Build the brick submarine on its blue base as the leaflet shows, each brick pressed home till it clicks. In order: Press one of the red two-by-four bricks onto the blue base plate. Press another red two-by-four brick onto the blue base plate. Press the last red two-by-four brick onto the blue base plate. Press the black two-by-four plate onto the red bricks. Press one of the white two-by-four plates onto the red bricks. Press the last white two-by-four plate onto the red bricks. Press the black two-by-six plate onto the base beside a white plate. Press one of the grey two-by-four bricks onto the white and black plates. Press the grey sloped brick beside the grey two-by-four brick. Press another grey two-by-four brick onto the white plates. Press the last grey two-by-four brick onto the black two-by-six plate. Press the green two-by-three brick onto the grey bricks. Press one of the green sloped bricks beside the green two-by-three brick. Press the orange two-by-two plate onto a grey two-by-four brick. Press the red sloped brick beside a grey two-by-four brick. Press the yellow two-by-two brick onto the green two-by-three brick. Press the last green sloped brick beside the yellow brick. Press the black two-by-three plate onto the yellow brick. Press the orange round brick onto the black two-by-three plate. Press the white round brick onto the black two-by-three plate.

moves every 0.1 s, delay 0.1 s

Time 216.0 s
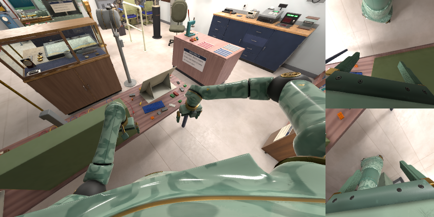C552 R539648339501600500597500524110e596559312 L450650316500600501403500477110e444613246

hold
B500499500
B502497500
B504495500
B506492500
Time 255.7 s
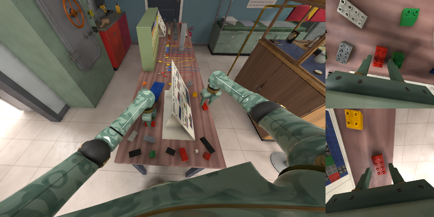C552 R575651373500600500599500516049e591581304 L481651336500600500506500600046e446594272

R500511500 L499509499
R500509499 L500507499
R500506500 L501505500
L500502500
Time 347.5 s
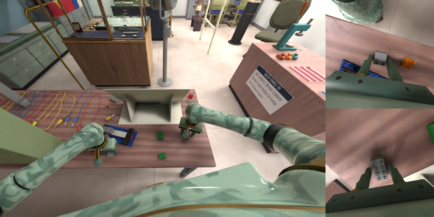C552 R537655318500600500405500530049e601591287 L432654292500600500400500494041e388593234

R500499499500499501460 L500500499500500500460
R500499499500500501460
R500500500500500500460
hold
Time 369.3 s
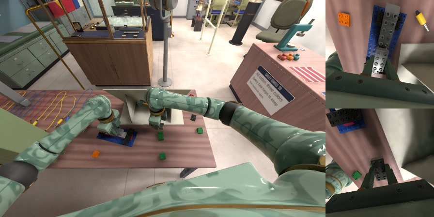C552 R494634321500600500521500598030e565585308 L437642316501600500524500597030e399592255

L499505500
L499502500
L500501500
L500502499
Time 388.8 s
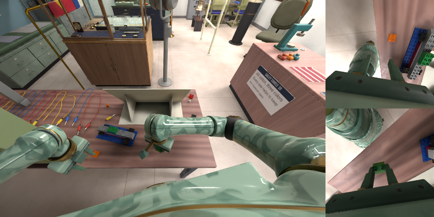C552 R497635292500600500412500548030e567594300 L421629273500600501532499595049e373575218

R491490512500517500500e491491509 L500502497
R491492511500517500500e491492508
R493495510500517500500
R495499507500515500500
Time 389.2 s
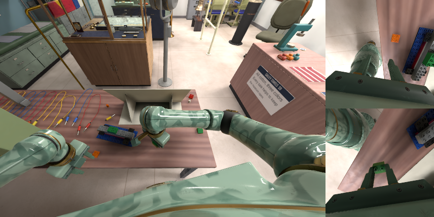C552 R493631296500600500425500566030e564592303 L421630272500600500532500595049e373575218

R497501504500512500500
R498501502500507500500
hold
R500500500
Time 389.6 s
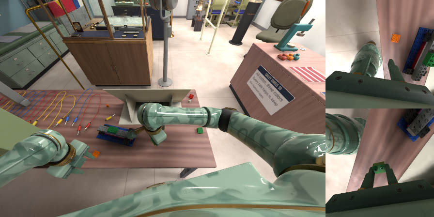C552 R492631299500600500439500579030e562590304 L421630272500600500532500595049e373575218

hold
R501500499500501500500
hold
hold
B502501503
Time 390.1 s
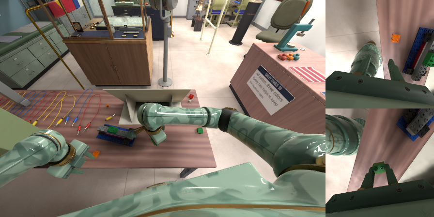C552 R492632299500600500439500580030e562590304 L421630272500600500532500595049e373575218

B507506512
L499500500 B513512524
B518517535
B522520542
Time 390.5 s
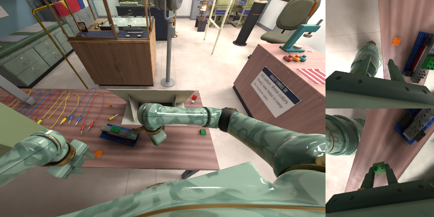C552 R491631299500600500439500579030e561591304 L421630272500600500532500595049e372575218

B524522545
B523521544
R500500500 B520518538
B515513528
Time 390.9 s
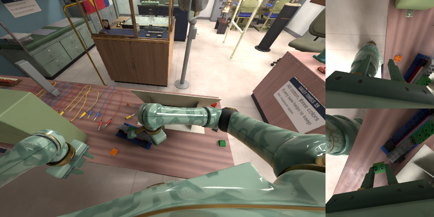C552 R492632298500600500439500579030e561590305 L421630272500600500532500595049e372575216

B509508517
hold
hold
hold
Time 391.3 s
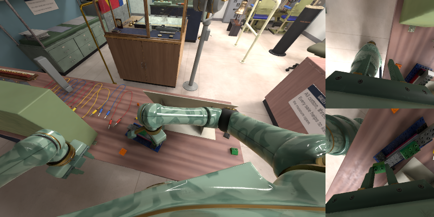C552 R492632299500600500439500579030e563590304 L421630272500600500532500595049e373575218

hold
hold
hold
hold
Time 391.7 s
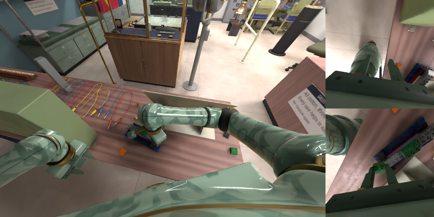C552 R492632299500600500439500579030e562590304 L421630272500600500532500595049e373575218

R499500501500507500500 L505503506500501500500
R497501503500515500500 L510506513500502500500
R496502505500518500500 L515508521500503500500
R495502507500517500500 L519509527500503500500
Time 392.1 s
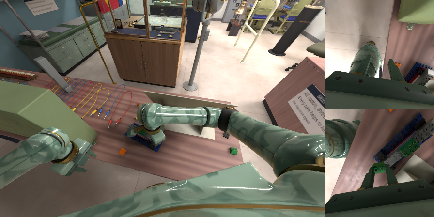C552 R491632300500600500451500587030e561590305 L424632276500600500534500594049e376581224

R495502508500517500500 L522511531500503500500
R494502508500517501500e495501499 L523513531
R493502508500517501500e494502498 L519516525501502500500
R493502508500517500500e494500500 L513517518501503500500
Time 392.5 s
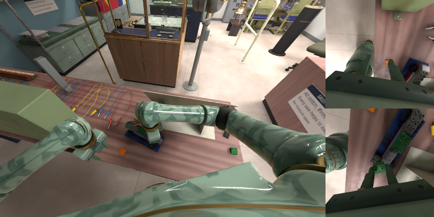C552 R489633303500600500472500596030e560589305 L432636288500600499537500593049e383588234

R494502508500518500500e494499501 L507514509
R494502508500517500500e494499501 L503510503500501500500
R493502508501517500500e494500500 L501505501
R494503508501517500500
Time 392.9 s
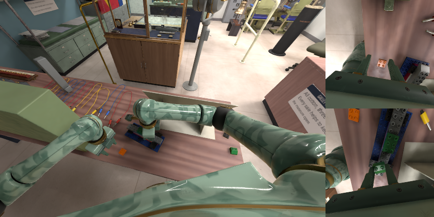C552 R485634307500600500502500600030e556589305 L435643293500600499540500591049e389593238

R494505507500517500500
R495506506500517501500 L500500499
R496506505500518501500
R498505503500517500500
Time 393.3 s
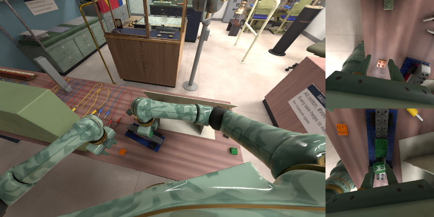C552 R483637310500600500528500596030e554589304 L436643293500600500540500592049e389593237

R499504501500513500500
R500503500500509500500
R500503500500505500500
R500503500
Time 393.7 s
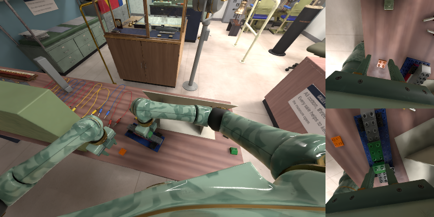C552 R482638310500600500544500590030e554590304 L435643293500600500540500592049e389593237

hold
hold
hold
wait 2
R498502501
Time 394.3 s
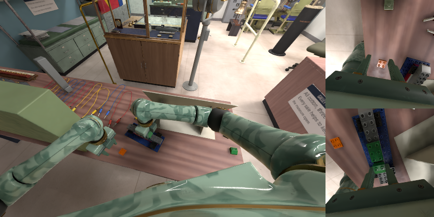C552 R482639311500600500545500589030e554590304 L435643293500600500540500592049e389593237

R496503502
R496502502500499500500
R498501501
R500502500
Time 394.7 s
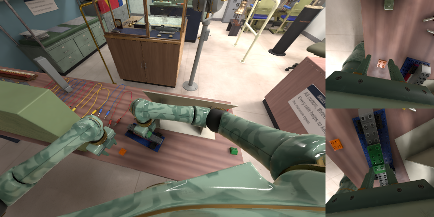C552 R481640311500600500544500590030e553590303 L435643293500600500540500592049e389593237

R500503499
R500504500
R500506499
R501508499
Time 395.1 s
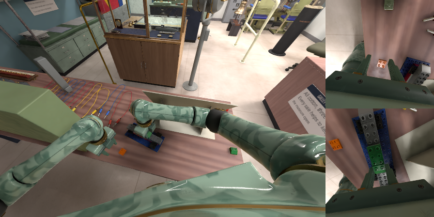C552 R481641312500600500544500590030e552591303 L435643293500600500540500592049e389593238

R501509499
hold
hold
R501506499
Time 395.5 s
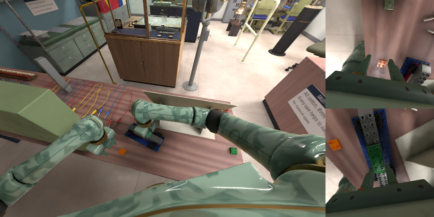C552 R481642312500600500544500590030e552591303 L435643293500600500540500592049e389593238

R501503499
R501502499
hold
hold
R500500500500500500500
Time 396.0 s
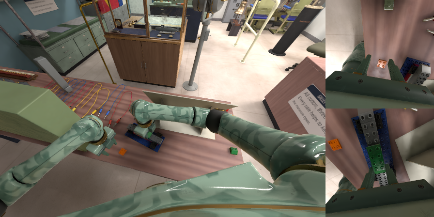C552 R481642311500600500544500590030e552591303 L435643293500600500540500592049e389593237

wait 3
R501500499500500500514
hold
hold
R500499500
R500496500
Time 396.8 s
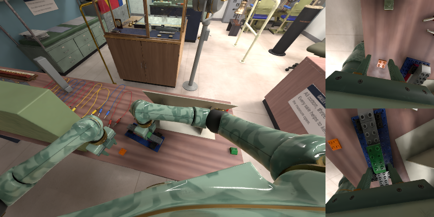C552 R481642311500600500544500590044e553591303 L435643293500600500540500592049e389593237

R500488500
R504483495500499500500
R515487484500495500500
R529494477500491500505 L504500500501501500500
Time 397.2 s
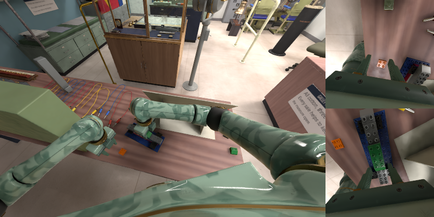C552 R483637310500600500543500590044e556589305 L435643293500600500540500592049e389593237

R542500480500490500500 L511501500501502500500
R550503485500490500500e548504492 L519502500500502500500
R553504489499490499500e551503488 L523503500500502500500
R553503491499489499500e552499485 L522505500500502500500
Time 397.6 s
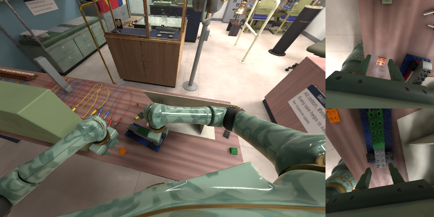C552 R501637302500600501529499596049e576590302 L441644293500600500543500590049e393595240

R553503493500489499500e553495482 L515506499
R554503494500490499500e553492479 L508506499500501500500
R554504495500490500500e554488476 L503506499
R554504496500490500500e552483474 L501504500
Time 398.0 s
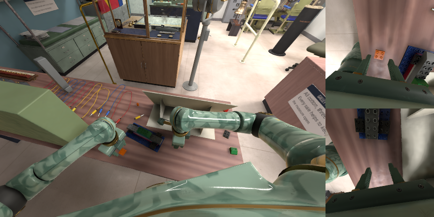C552 R521638300500600501515499599049e593588296 L447646293500600500544500590049e396597241

R553504497500490499500
R554504498500490499500
R553504500500490499500
R553504502500490500500
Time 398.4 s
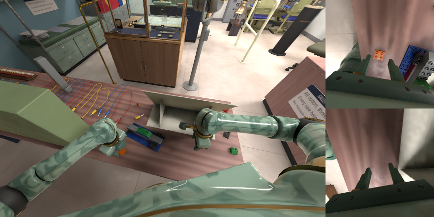C552 R545639298500600501500499600049e615578284 L447647293500600500544500590049e396598241

R553505503500490500500
R553505504500490499500
R553505507500489500500
R552505510500489500500
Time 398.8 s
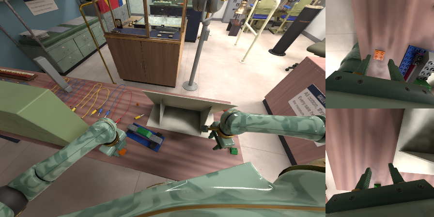C552 R568641300500600501485500599049e630560273 L447647293500600500544500590049e396598241

R551505512500490500500
R550505515500490500500
R548505520500490500500
R545505526500490499500
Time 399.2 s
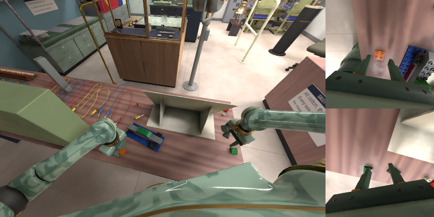C552 R590644306500600500470500595049e634545268 L447647293500600500544500590049e396598241

R541504533500489499500
R535503539500489500500
R526503544500490500500
R519502548500490500500
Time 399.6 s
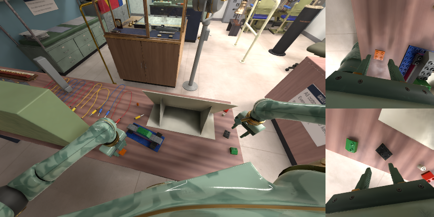C552 R608646320500600500456500590049e634547269 L447647293500600500544500590049e396598241

R511501551501489499500
R504500553501489499500
R499499553500490499500
R496499550500490499500
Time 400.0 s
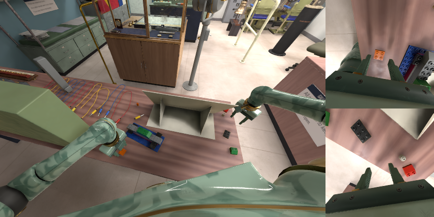C552 R614646342500600500442500582049e628561278 L447647293500600500544500590049e396598241

R494499542501489499500
R494499533501490499500
R496499522501492499500
R497500512501495499500
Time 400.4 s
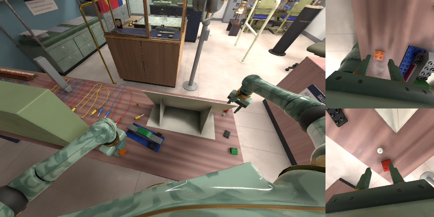C552 R612646360499600499431500572049e615570291 L447647293500600500544500590049e396598241

R498502505
R499503501
hold
R500500500500499500500
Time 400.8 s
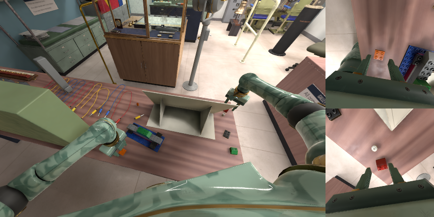C552 R612647363500600500428500569049e611571294 L447647293500600500544500590049e396598241

hold
hold
hold
R498502501500498500500
R496505503500497500500 L500501500
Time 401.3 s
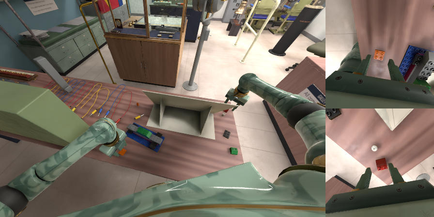C552 R612647363500600500427500568049e611572294 L447647293500600500544500590049e396598241

R497508503 L499506499
R499510501 L499512498
R500510500 L499514499
R500509500 L500513499
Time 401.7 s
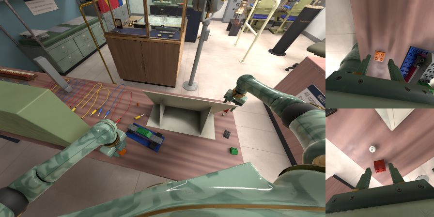C552 R611651364500600500425500567049e608574296 L447651293500600500544500590049e397599239

R500507500 L500510500
R500505499 L499507500
R500502499 L500504499
L500501499
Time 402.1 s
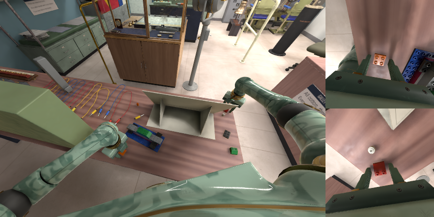C552 R611654364500600500425500567049e607575296 L446655293500600500544500590049e398600239

hold
R500500500500499500460 L500499500500500500460
R500500500500499500460 L500500500500500500460
R500499500500500500466 L500500500500500500469
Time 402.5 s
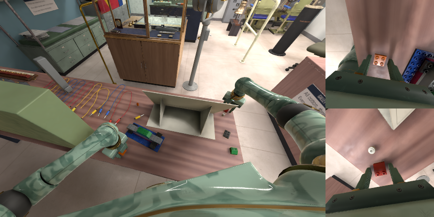C552 R611654364500600500425500566034e607575296 L446655293500600500544500590031e398600239

hold
hold
hold
R500495499 L500495499
R501491498 L499490499
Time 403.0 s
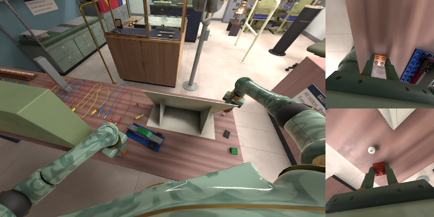C552 R611654364500600500425500566030e606575296 L446655293500600500544500590031e398600239

R504486489500503500500e518489489 L497481500
R508483479500506500500e529483479 L494473500
R512477469500508500500 L488471500
R513471462500508501500 L483475499
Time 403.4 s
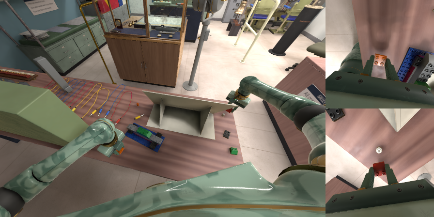C552 R613648358501600500429500571030e614571291 L444646293500600501544499590031e395597240

R511465459500507501500 L483484499
R508463458499507501500 L487493500
R504461459498507500500 L493498500
R500459462499508500500
